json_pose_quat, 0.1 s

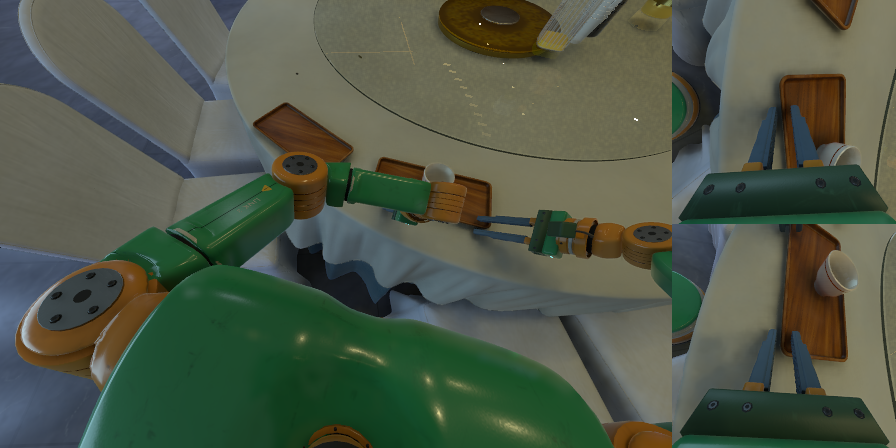R 415 -245 21, 31 63 -71, 92 -3 38, 21. L 418 -26 22, 48 25 -84, 87 -2 49, 19. Camera 108 16 489, 42 12 -90, 28 -96 0
{"right": {"position": [0.415, -0.245, 0.021], "rotation": [0.100, -0.615, -0.691, -0.367], "gripper": 0.021}, "left": {"position": [0.418, -0.026, 0.022], "rotation": [0.090, 0.663, 0.695, 0.264], "gripper": 0.019}}

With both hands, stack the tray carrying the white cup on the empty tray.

{"right": {"position": [0.417, -0.245, 0.018], "rotation": [0.102, -0.617, -0.691, -0.362], "gripper": 0.001}, "left": {"position": [0.420, -0.026, 0.018], "rotation": [0.087, 0.663, 0.695, 0.264], "gripper": 0.005}}
